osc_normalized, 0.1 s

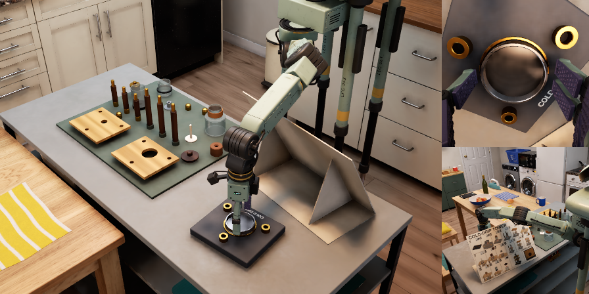R 819 327 852, 0 1 -100, -81 -59 -1, 91. Base. Camera 1550 1058 1828, -55 -60 -58, -74 68 -1

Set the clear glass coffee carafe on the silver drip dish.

[-0.034, -0.082, 0.047, 0.000, 0.000, 0.000, -0.13, 0.000, 0.000, 0.000]
